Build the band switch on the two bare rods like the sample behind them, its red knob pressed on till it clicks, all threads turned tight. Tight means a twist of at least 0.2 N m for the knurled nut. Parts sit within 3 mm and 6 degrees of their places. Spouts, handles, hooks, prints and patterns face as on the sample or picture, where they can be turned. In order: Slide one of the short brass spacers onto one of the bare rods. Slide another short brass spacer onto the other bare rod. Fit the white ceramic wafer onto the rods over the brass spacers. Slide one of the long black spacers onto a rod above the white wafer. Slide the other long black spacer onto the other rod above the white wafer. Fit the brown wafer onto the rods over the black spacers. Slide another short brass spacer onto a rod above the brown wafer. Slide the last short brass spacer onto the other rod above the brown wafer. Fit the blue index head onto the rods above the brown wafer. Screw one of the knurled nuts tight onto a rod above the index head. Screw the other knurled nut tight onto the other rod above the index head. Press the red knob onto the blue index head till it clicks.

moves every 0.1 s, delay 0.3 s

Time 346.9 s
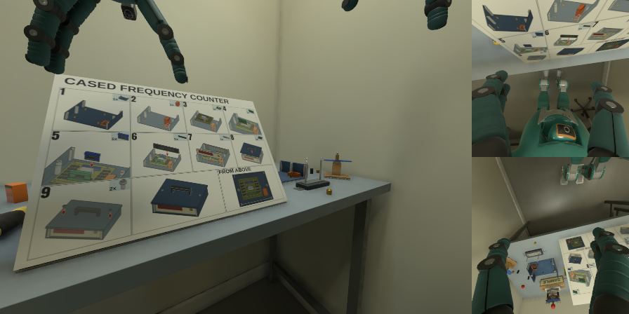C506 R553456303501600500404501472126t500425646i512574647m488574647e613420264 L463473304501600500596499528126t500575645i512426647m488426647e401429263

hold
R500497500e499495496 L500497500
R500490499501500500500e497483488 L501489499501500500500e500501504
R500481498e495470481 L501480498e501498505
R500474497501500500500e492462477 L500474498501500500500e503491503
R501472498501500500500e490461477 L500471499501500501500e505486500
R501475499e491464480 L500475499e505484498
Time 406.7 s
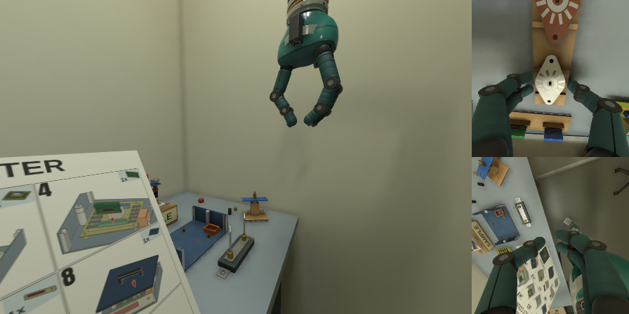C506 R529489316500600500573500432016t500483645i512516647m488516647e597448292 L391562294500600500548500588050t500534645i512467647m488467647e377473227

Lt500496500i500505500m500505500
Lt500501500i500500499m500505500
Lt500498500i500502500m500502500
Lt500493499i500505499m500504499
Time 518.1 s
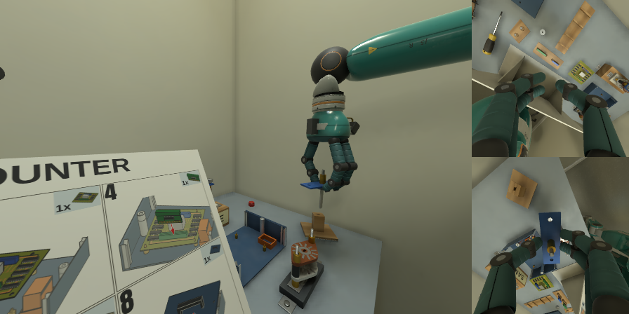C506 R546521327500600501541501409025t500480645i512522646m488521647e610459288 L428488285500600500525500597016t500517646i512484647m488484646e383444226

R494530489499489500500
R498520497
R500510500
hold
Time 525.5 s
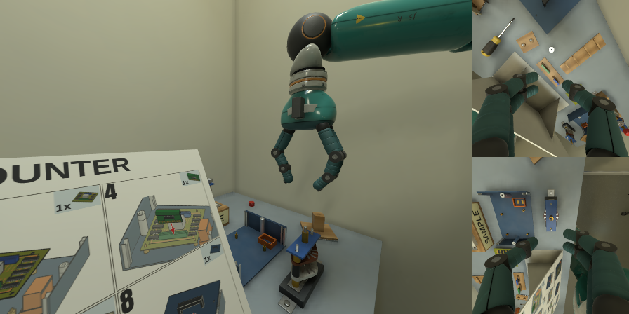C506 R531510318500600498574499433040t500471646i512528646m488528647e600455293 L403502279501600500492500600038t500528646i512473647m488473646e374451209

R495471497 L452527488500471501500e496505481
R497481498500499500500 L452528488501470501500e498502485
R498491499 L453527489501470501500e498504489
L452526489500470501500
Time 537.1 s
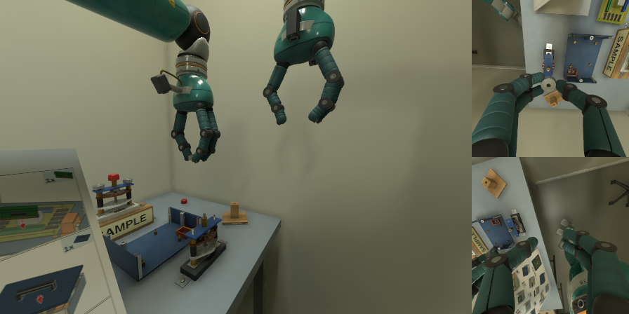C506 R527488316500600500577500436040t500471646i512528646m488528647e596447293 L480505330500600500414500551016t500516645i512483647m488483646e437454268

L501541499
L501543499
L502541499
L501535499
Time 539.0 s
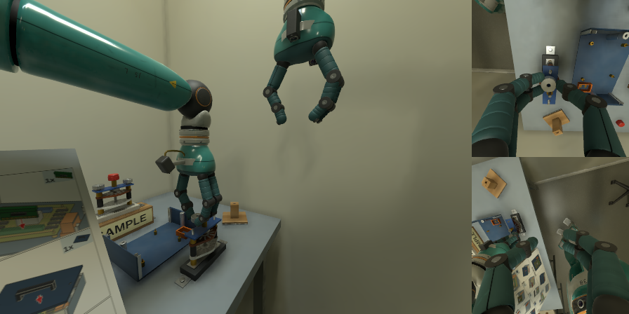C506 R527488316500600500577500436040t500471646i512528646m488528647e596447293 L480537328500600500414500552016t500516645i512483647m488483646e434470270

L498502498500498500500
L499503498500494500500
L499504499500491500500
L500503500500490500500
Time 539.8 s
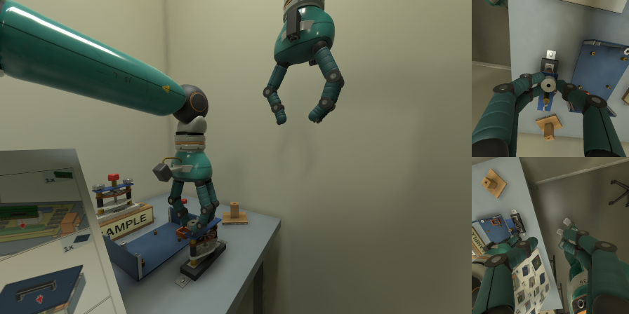C506 R527488316500600500577500436040t500471646i512528646m488528647e596447293 L479540327500600500407500538016t500516645i512483647m488483646e431470270

L500505499500485500500
L500504500500484500500
L501504500500484500500
L500500500500503500500
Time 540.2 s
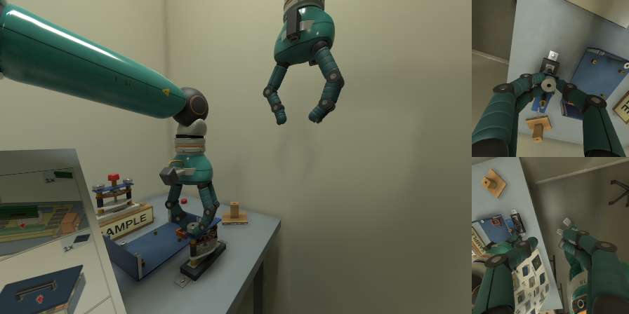C506 R527488316500600500577500436040t500471646i512528646m488528647e596447293 L479541326500600500402500520016t500517646i512484646m488484646e431471270

hold
hold
hold
hold
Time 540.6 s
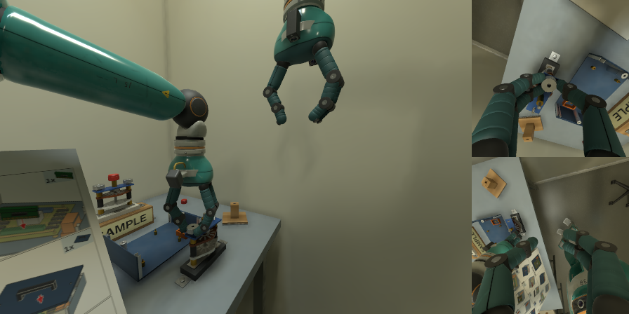C506 R527488316500600500577500436040t500471646i512528646m488528647e596447293 L479542326500600500401500516016t500517646i512484646m488484646e431471270

Lt500491496i500506498m500505498
L500500500500502500500
L500500500500512500500
L500500500500523500500
L500500501500533500500
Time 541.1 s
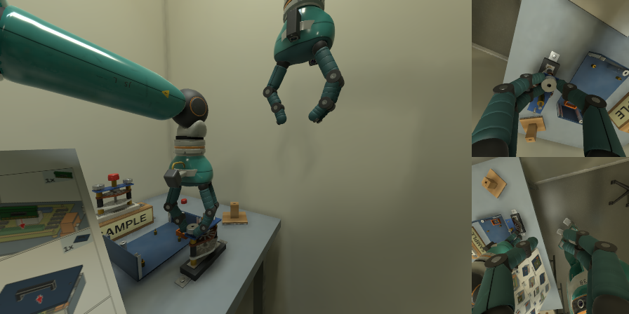C506 R527488316500600500577500436040t500471646i512528646m488528647e596447293 L479542326500600500401500517016t500516646i512484646m488484646e431471270

L501500501499540500500
L501500501499543500500
L501500501500544500500
L501500500500544500500
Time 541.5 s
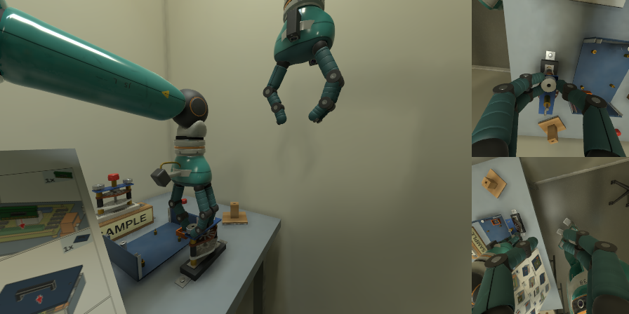C506 R527488316500600500577500436040t500471646i512528646m488528647e596447293 L479542327500600500420500559016t500516645i512483646m488484646e432472270

L501499500500543500500
L501500500500543500500
L501500500500541500500
L501499500500526500500
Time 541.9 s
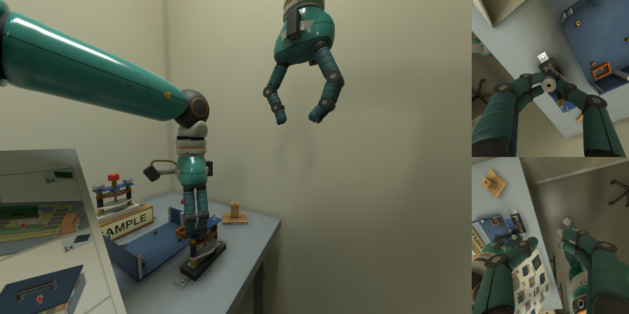C506 R527488316500600500577500436040t500471646i512528646m488528647e596447293 L479542327500600500472500596016t500516645i512483646m488484646e432473270

L500498500
hold
hold
L500499500500497500500t500494498i500505499m500504499
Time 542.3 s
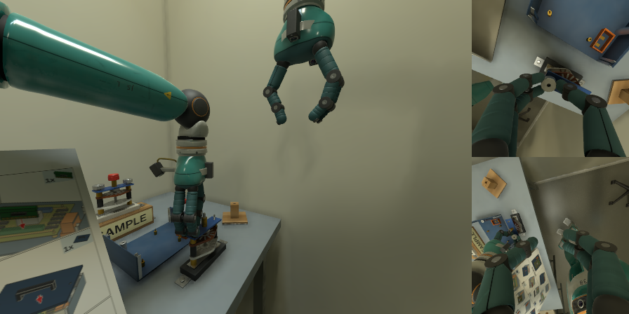C506 R527488316500600500577500436040t500471646i512528646m488528647e596447293 L479542327500600500511500599016t500516645i512483646m488483646e432473270

L500500500500493500500t500498499i500502499m500502499
L500501500500484500500t500501500i500499500m500499500
L500501500500475500500t500502500i500498500m500498500
L500500500500468500500t500503500i500496500m500497500
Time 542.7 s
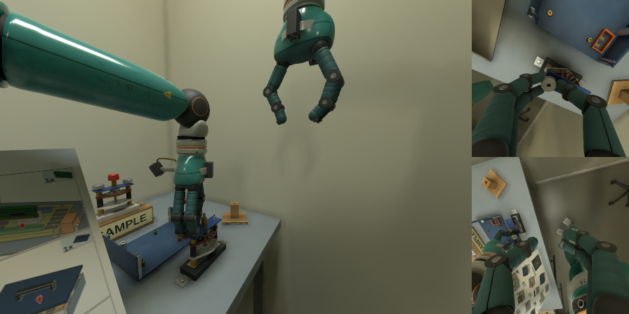C506 R527488316500600500577500436040t500471646i512528646m488528647e596447293 L479542327500600500506500600017t500517646i512483646m488483646e432473270

L500500500500464500500t500504500i500496500m500496500
L499500500500461500500t500511500i500489500m500491500
L499500500500461500500i500492500
L499500500500461500500t500507500
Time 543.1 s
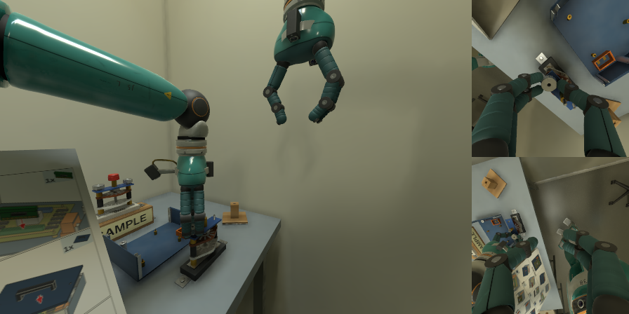C506 R527488316500600500577500436040t500471646i512528646m488528647e596447293 L479542327500600500462500592023t500520646i512480646m488480646e432473270

L499500499500463500500
L500500499500477500500
hold
hold
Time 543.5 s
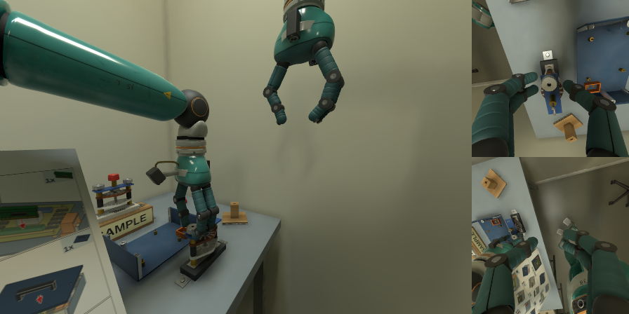C506 R527488316500600500577500436040t500471646i512528646m488528647e596447293 L479542327500600500417500556040t500529646i512472646m488473647e432472270

hold
L501500500
L503500498
L504500497
L505500497
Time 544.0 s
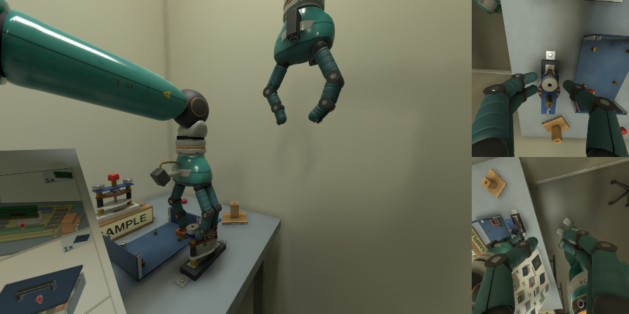C506 R527488316500600500577500436040t500471646i512528646m488528647e596447293 L479542327500600500414500551040t500529646i512472646m488472647e432472270

L505500497
L505500499
L505500501
L506500501
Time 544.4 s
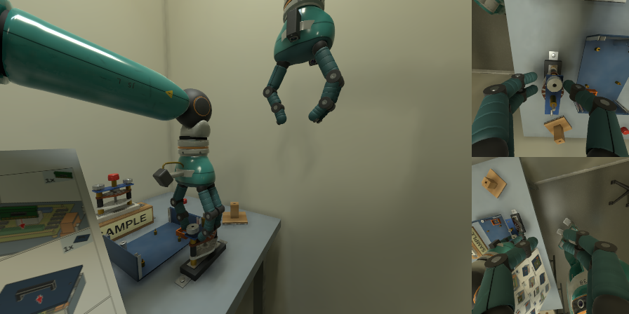C506 R527488316500600500577500436040t500471646i512528646m488528647e596447293 L481542325500600500414500551040t500529646i512472646m488472647e432472270

L507500501t500498499
L507500501t500497499
L508500501500500500500t500495499
L508500500t500494499
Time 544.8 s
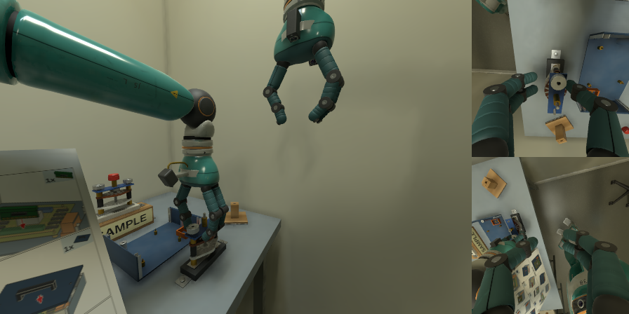C506 R527488316500600500577500436040t500471646i512528646m488528647e596447293 L483542326500600500414500551044t500533646i512472646m488472647e434472270

L507500498t500493499
L508500497t500492499
L508500496
L508500495t500490498
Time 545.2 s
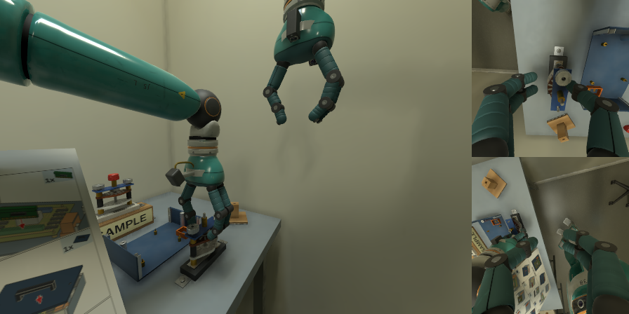C506 R527488316500600500577500436040t500471646i512528646m488528647e596447293 L485542326500600500414500550044t500533646i512472646m488472647e437472270

L506500493t500489498
L504500491
L502500490t500491498
L500500490
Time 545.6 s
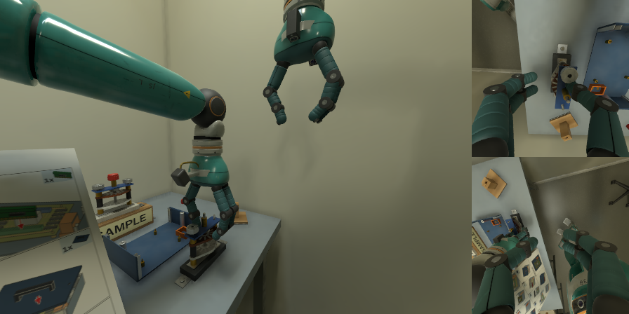C506 R527488316500600500577500436040t500471646i512528646m488528647e596447293 L488542326500600500414500551042t500531646i512472646m488472647e438472270

L498500490t500497499
L497500493t500501500
L496501495t500504501
L496501496t500506501
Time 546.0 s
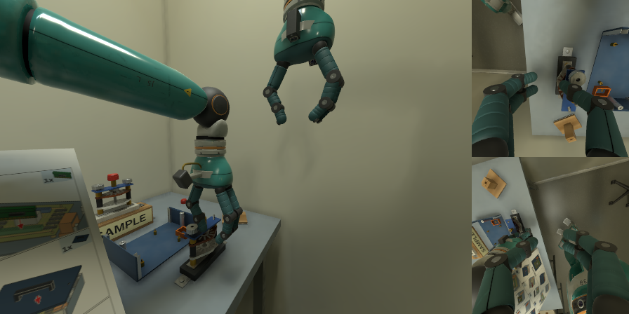C506 R527488316500600500577500436040t500471646i512528646m488528647e596447293 L489542322500600500414500551032t500521643i512472646m488472647e436472271

L495501495t500507502
L494501496t500509502
L493501498t500510502
L492501499t500511502
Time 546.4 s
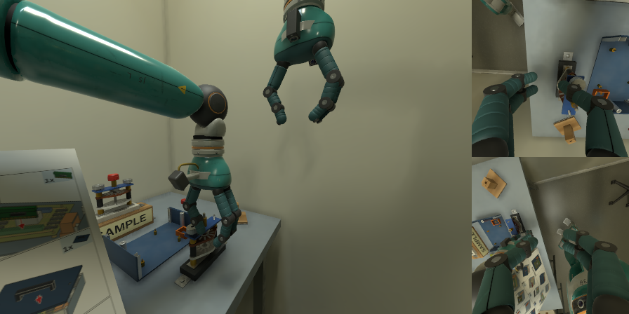C506 R527488316500600500577500436040t500471646i512528646m488528647e596447293 L488541320500600500414500551033t500522643i512472646m488472647e434471270

L491501500t500512503
L490501501t500514503
L490501504t500515503
L490502507t500516503
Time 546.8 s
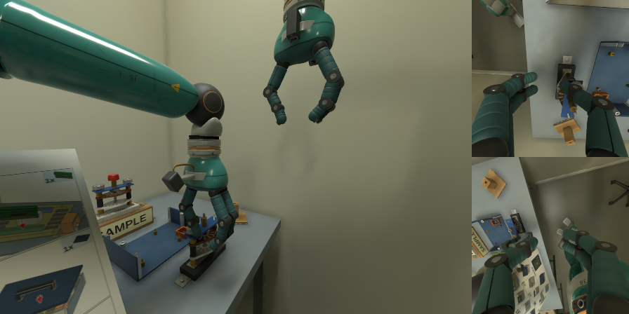C506 R527488316500600500577500436040t500471646i512528646m488528647e596447293 L487541319500600500414501551033t500522644i512472646m488472647e431471270

L490502509t500518503
L490502511t500520503
L490502513t500521503
L493502515t500523503
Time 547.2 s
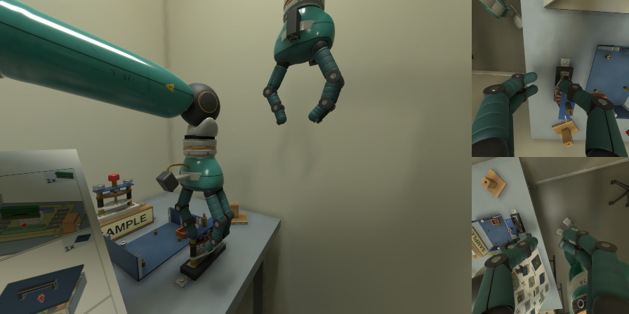C506 R527488316500600500577500436040t500471646i512528646m488528647e596447294 L485541319500600499414501551033t500522644i512472646m488472647e430471270

L497502515t500521503
L502501508t500503500
L502499505t500490499
L502499504t500486499
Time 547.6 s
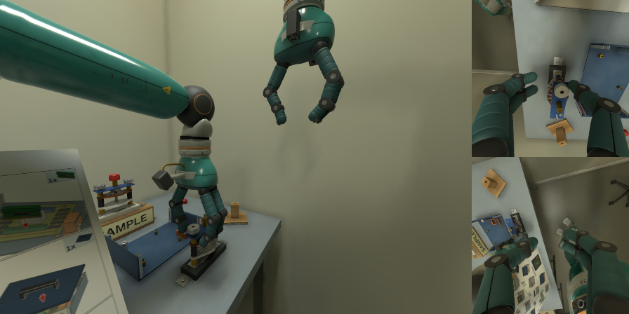C506 R527488316500600500577500436040t500471646i512528646m488528647e596447293 L483542322500600499413500550054t500543647i512472646m488472647e431471269

L503500504t500488499
L504501504t500492499
L506500504t500492499
L507500503t500492498
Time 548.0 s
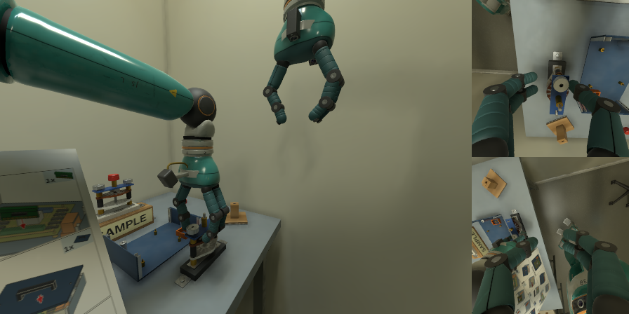C506 R527488316500600500577500436040t500471646i512528646m488528647e596447293 L483542325500600500414500550046t500535646i512472646m488472647e434472270

L508500500t500491498
L508500498t500491498
L509499497t500491498
L509499496t500490498
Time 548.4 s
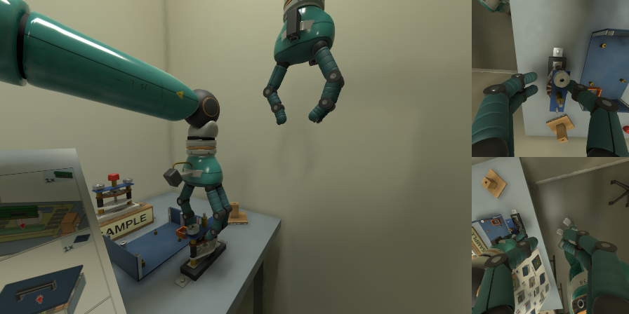C506 R527488316500600500577500436040t500471646i512528646m488528647e596447293 L485542326500600500414500550044t500533646i512472646m488472647e436472270

L509500495t500489498
L507500493t500488498
L504500491t500489498
L501500491t500494499
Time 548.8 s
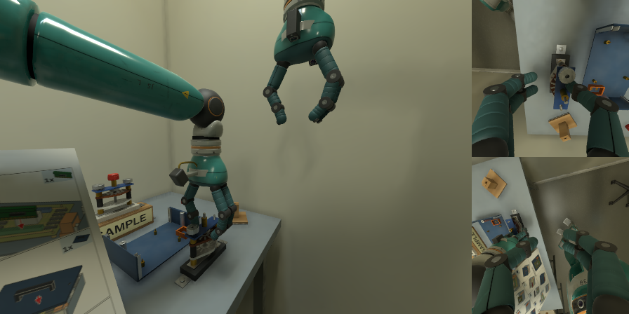C506 R527488316500600500577500436040t500471646i512528646m488528647e596447293 L488542326500600500414500551043t500532646i512472646m488472647e438472270

L500500490t500497499
L499500492t500501500
L497500494t500504501
L496500495t500506501
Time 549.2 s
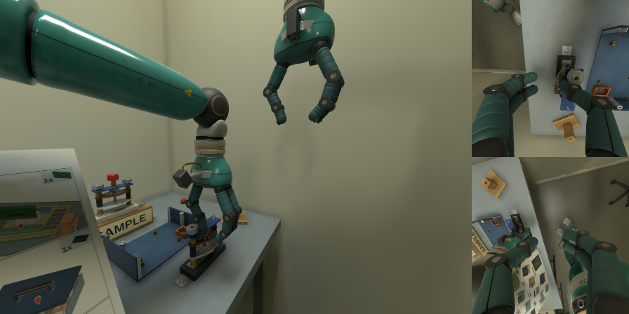C506 R527488316500600500577500436040t500471646i512528646m488528647e596447293 L489542323500600500414500551032t500521644i512472646m488472647e437472271

L496501495t500507501
L495501495t500509502
L494501496t500510502
L492501498t500511502
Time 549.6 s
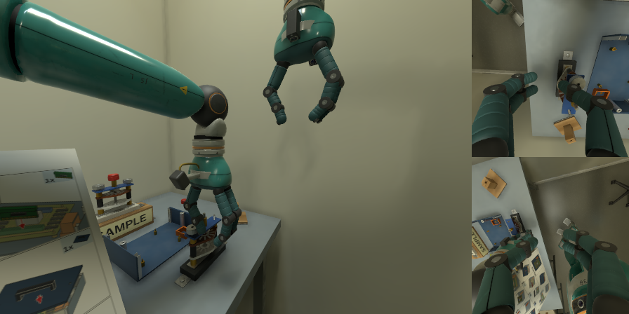C506 R527488316500600500577500436040t500471646i512528646m488528647e596447293 L489541321500600500414500551033t500522644i512472646m488472647e434471270

L491501499t500512502
L490501500t500513502
L490501502t500514503
L490501504t500515503
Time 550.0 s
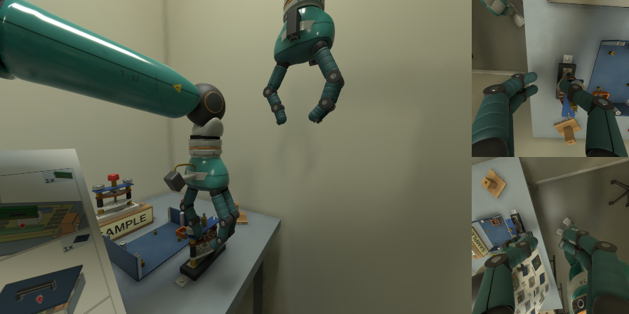C506 R527488316500600500577500436040t500471646i512528646m488528647e596447293 L487541319500600500414501551034t500523644i512472646m488472647e432471270

L490502507t500517503
L490502509t500518503
L491502511t500519503
L492502513t500521503
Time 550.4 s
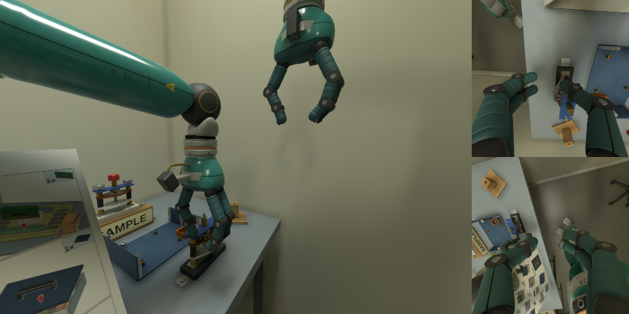C506 R527488316500600500577500436040t500471646i512528646m488528647e596447294 L485541319500600499414501551034t500523644i512472646m488472647e430471270

L494501514t500521503
L500501512t500512501
L502500506t500495500
L502499504t500488499
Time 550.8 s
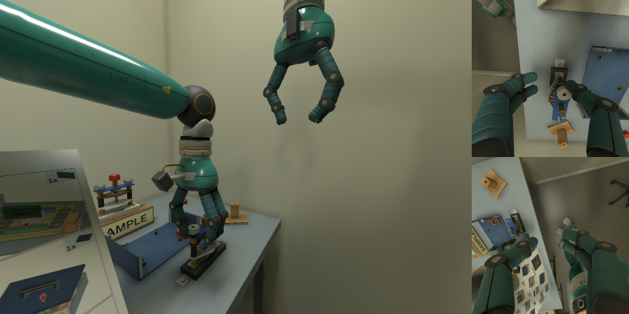C506 R527488316500600500577500436040t500471646i512528646m488528647e596447293 L482542322500600500413500550052t500541647i512472646m488472647e430471269

L501499505t500487499
L502501505t500491499
L505501504t500492498
L507500503t500492498
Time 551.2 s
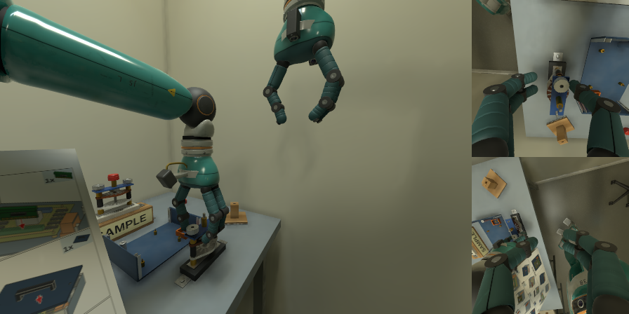C506 R527488316500600500577500436040t500471646i512528646m488528647e596447293 L483542324500600500414500550047t500536647i512472646m488472647e433472270

L508499502t500492498
L508499500t500491498
L508500498
L509500497t500490498
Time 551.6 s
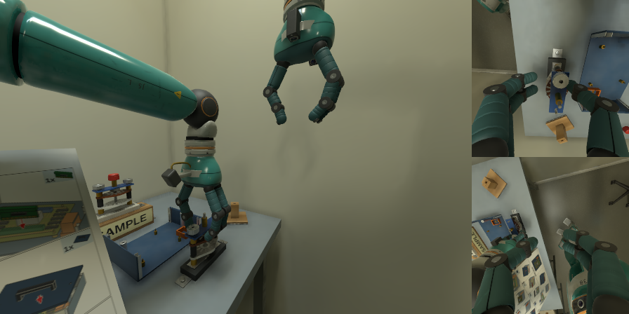C506 R527488316500600500577500436040t500471646i512528646m488528647e596447293 L484542326500600500414500550044t500533646i512472646m488472647e436472270

L509499496t500489498
L509499494
L506500492t500488498
L504500491
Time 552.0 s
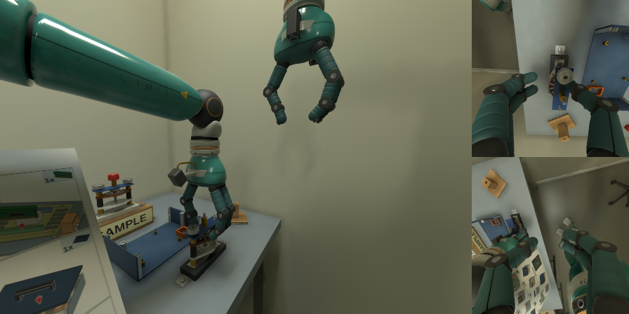C506 R527488316500600500577500436040t500471646i512528646m488528647e596447293 L487542326500600500414500551044t500533646i512472646m488472647e438472270

L501500491t500495499
L500500490
L498500492t500501500
L497500494t500503501
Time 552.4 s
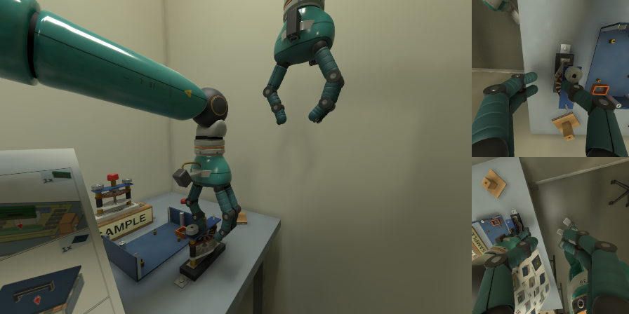C506 R527488316500600500577500436040t500471646i512528646m488528647e596447293 L489542324500600500414500551034t500523644i512472646m488472647e437472270

L497501495t500505501
L496501495t500507501
L495501495t500508502
L494501496t500509502
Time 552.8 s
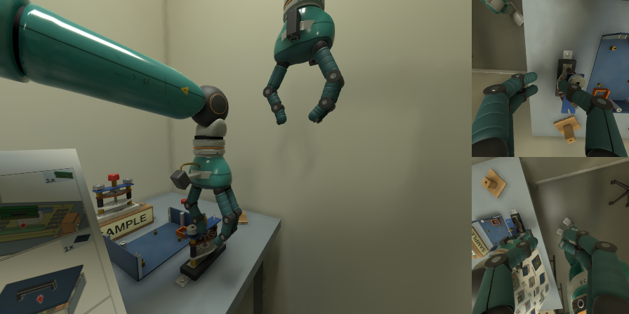C506 R527488316500600500577500436040t500471646i512528646m488528647e596447293 L489541321500600500414500551032t500521644i512472646m488472647e435471270

L493501498t500510502
L491501499t500511502
L490501500t500513502
L490501501t500514502
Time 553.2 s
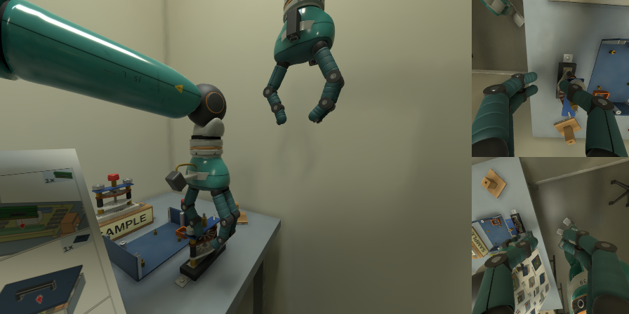C506 R527488316500600500577500436040t500471646i512528646m488528647e596447293 L488541319500600500414500551034t500523644i512472646m488472647e433471270

L490501503t500516503
L490501506t500517503
L491501509t500518503
L492501511t500519503
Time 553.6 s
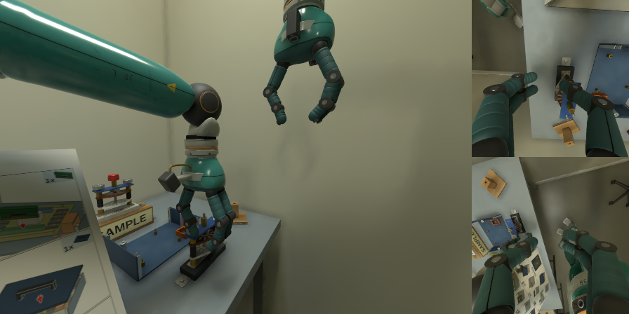C506 R527488316500600500577500436040t500471646i512528646m488528647e596447293 L486541318500600499414501551034t500523644i512472646m488472647e430471270

L492501513t500520503
L494501514t500521503
L499501514t500516501
L502501507t500497499
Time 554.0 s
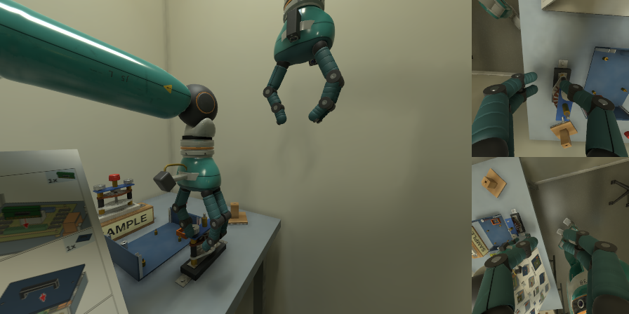C506 R527488316500600500577500436040t500471646i512528646m488528647e596447294 L483542320499600499413500550041t500530646i512472646m488472647e430471270

L501499504t500488499
L501499504t500486499
L503500505
L505501504t500492499
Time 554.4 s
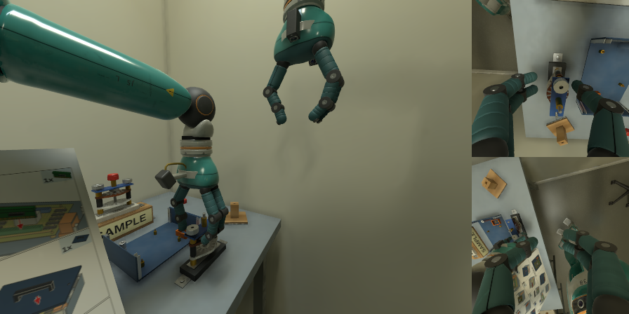C506 R527488316500600500577500436040t500471646i512528646m488528647e596447293 L483542324500600499414500550050t500538646i512472646m488472647e432472270

L507500503t500493499
L508500503t500492498
L508500501t500491498
L508500498
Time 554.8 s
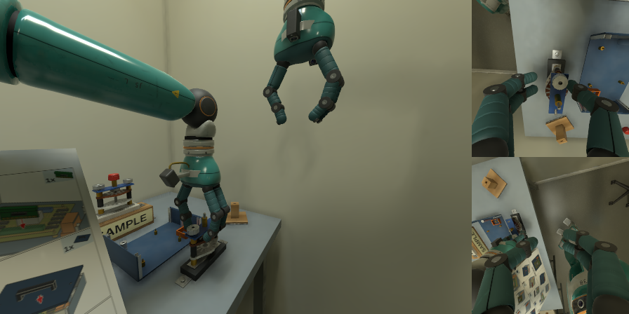C506 R527488316500600500577500436040t500471646i512528646m488528647e596447293 L484542326500600500414500550045t500534646i512472646m488472647e435472270

L508500496t500491498
L509500495t500490498
L509500494t500489498
L507500493t500488498
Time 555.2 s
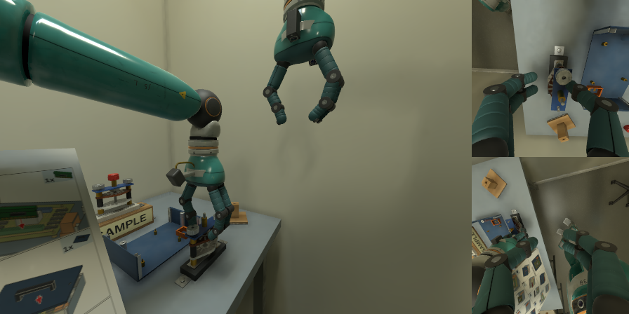C506 R527488316500600500577500436040t500471646i512528646m488528647e596447293 L486542326500600500414500550044t500533646i512472646m488472647e437472270

L504500491
L502500490
L500500489t500495498
L498499491t500499499
